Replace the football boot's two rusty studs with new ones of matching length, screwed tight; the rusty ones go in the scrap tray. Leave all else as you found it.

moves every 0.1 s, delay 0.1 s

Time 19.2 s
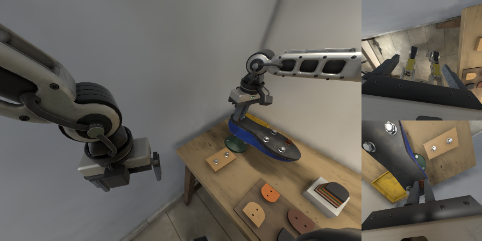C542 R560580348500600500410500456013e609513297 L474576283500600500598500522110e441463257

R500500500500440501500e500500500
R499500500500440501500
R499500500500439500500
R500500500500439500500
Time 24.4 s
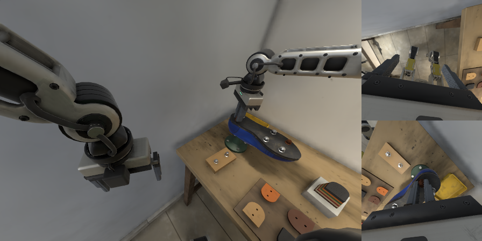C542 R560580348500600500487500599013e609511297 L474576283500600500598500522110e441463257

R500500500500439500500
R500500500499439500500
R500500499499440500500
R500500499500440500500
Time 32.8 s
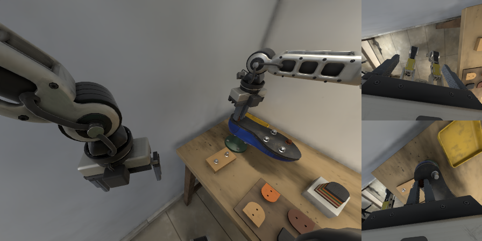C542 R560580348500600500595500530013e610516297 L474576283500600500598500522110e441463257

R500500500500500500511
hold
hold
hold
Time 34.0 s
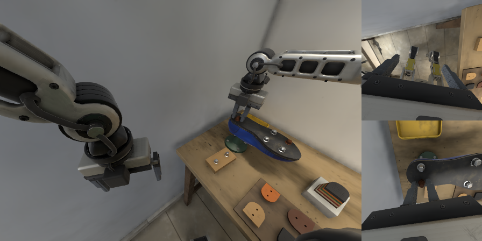C542 R560580348500600500567500426024e610515297 L474576283500600500598500522110e441463257

R500500500500560500500
R500500500500560500500
R500500500500561500500
R500500500500561500500e499496500
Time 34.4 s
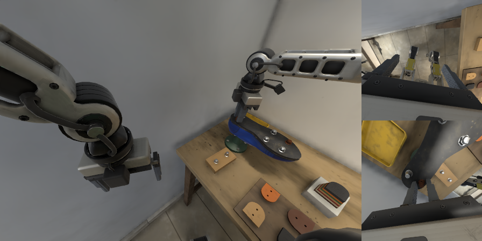C542 R560580348500600500485500401024e610515297 L474576283500600500598500522110e441463257

R500500500500560500500
R500500500500560499500
R500500500500560499500
R500500500501560500500e499496500
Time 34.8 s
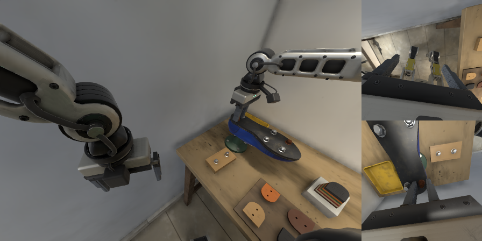C542 R560580348500600499413500450024e609514297 L474576283500600500598500522110e441463257

R500500500501561500500
R500500500500561500500
R500500500500560500500
R500500500500560500500e498496501
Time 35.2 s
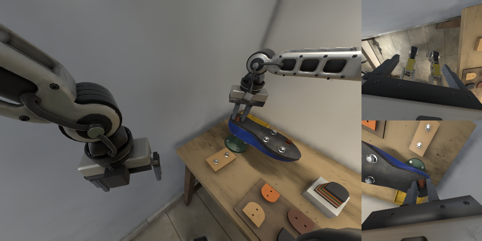C542 R560580348500600500407500537024e609513297 L474576283500600500598500522110e441463257

R500500500500560500500
R500500500500560500500
R500500500500559500500
R500500500500554500500e498495500
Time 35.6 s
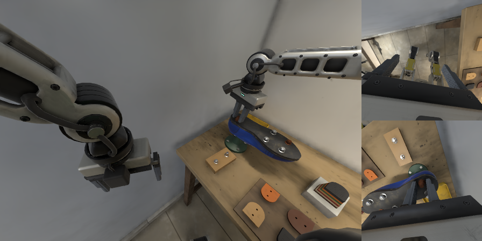C542 R560580348500600500469500595024e609512297 L474576283500600500598500522110e441463257

R500500500500545500476
R500499500500526500500
hold
R500500500500501500500
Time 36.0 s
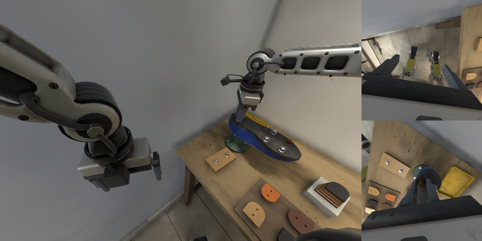C542 R560580348500600500522500598024e609510297 L474576283500600500598500522110e441463257

hold
hold
hold
hold
R500500500500496500500
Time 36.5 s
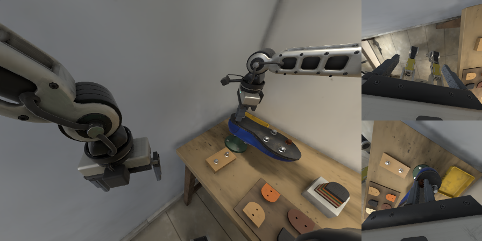C542 R560580348500600500522500598013e609510297 L474576283500600500598500522110e441463257

R500500500500476500500
R500500500499453500500
R500500500499442500500e500502501
R500500500500440500500
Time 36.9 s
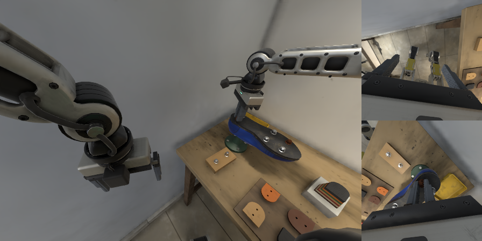C542 R560580348500600500487500599013e609511297 L474576283500600500598500522110e441463257

R500500500500440500500
R500500500500439500500e500501500
R500500500500439500500
R500500500500440500500
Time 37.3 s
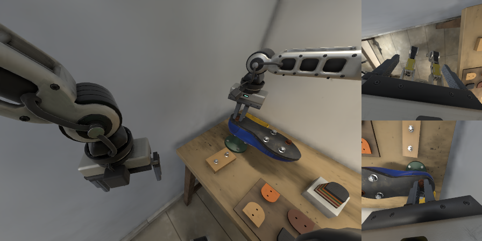C542 R560580348500600500415500552013e609512297 L474576283500600500598500522110e441463257

R500500500500440500500
R500500500500440500500e500500500
R500500500500439500500
R500500500499439500500
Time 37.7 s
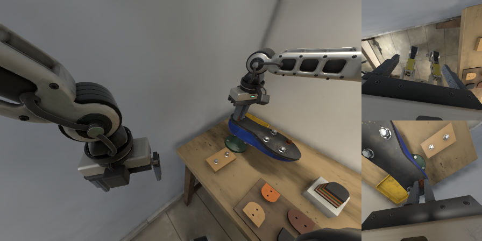C542 R560580348500600500406500466013e609513297 L474576283500600500598500522110e441463257

R500500500499440500500
R500500500500440500500
R500500500500439500500e501500499
R500500500499439500500
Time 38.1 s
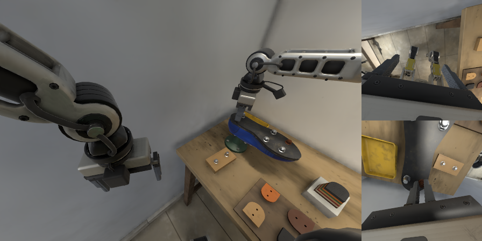C542 R560580348500600500467500405013e610515297 L474576283500600500598500522110e441463257

R500500500499440500500
R500500500500440501500
R500500500500440501500e501500499
R500500500500442500500
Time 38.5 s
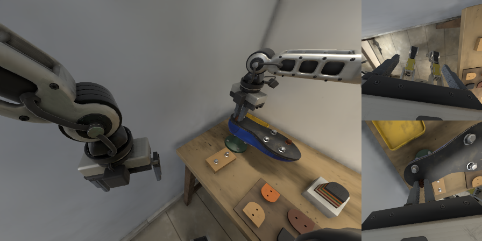C542 R560580348500600500553500415013e610516297 L474576283500600500598500522110e441463257

R500500500500456500500
R500500500499473500500
R500498500500487500500
R500494500
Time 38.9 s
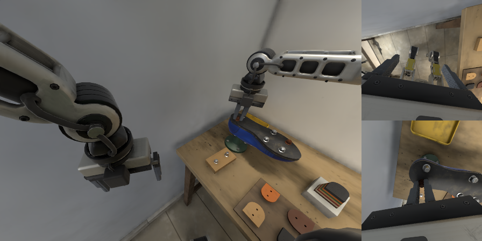C542 R560580348500600500594500465013e610516297 L474576283500600500598500522110e441463257

R500488500
R500484500
R500488500
hold
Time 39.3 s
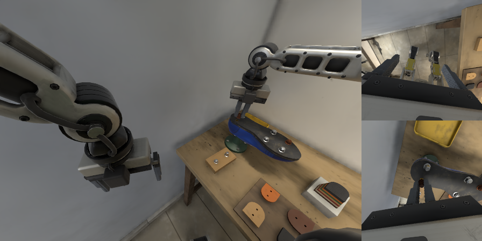C542 R560575348500600500595500468013e610515296 L474576283500600500598500522110e441463257

hold
hold
R506495505500506500500
R513492512500512500500
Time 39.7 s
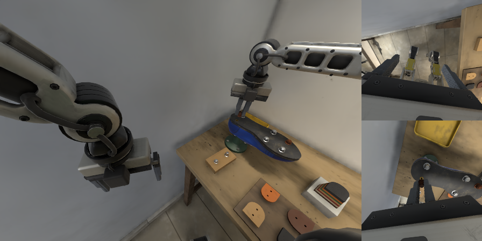C542 R560574348500600500595500468013e610514296 L474576283500600500598500522110e441463257

R524496522500519500500
R533503530500525499500
R539510535500528499500e492501509
R540516537500528500500e489503512
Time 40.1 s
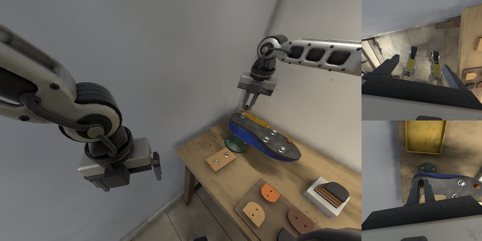C542 R572573359500600500580500440013e610515297 L474576283500600500598500522110e441463257

R538525535501528500500
R534535531501528499500
R525541523501528499500
R516543515501527500500
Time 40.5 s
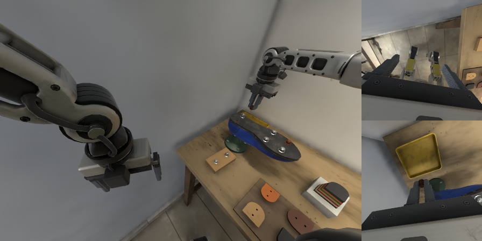C542 R587586373500600499549499413013e604519303 L474576283500600500598500522110e441463257

R508536508501522500500
R503526503501516500500
R500513501501509499500
R500505500
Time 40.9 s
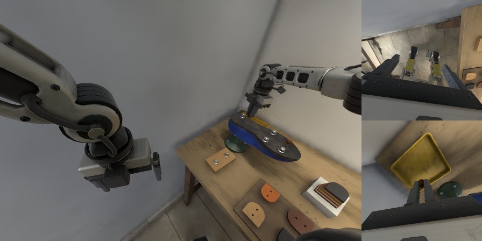C542 R590599376500600500521500402013e600526307 L474576283500600500598500522110e441463257

R500501500500500500500
R500500500
hold
R500501500
R500506500
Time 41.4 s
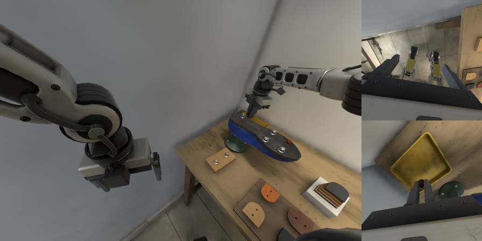C542 R590600376500600500520500402013e600526307 L474576283500600500598500522110e441463257

R500512500
R500518500
R499522500
R499523500
